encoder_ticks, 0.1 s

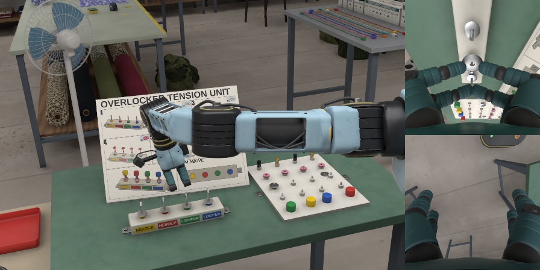R joints -2 119 18 122 -57 87 127, 360 -307 279, 0 0 -100, 0 100 0, 112, tips 19 -66 131, 19 66 131, -19 66 131, -19 -66 131. L joints 62 104 -78 80 -71 78 -10, 310 618 99, 5 -17 -98, 96 28 0, 14, tips 19 15 109, 19 -15 109, -19 -6 108, -19 6 108. Torso joints 721. Base. Camera -801 492 770, 90 5 -42, 3 -100 -5
2029,3404,2258,3440,1401,3039,3490,112,19,-66,131,19,66,131,-19,66,131,-19,-66,131,2755,3232,1163,2964,1246,2934,1936,14,19,15,109,19,-15,109,-19,-6,108,-19,6,108,721,0,0,2048

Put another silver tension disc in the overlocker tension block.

2029,3404,2258,3440,1401,3039,3490,112,19,-66,131,19,66,131,-19,66,131,-19,-66,131,2748,3217,1155,2906,1253,2933,1892,0,19,12,107,19,-11,106,-19,-3,106,-19,3,106,721,0,0,2048
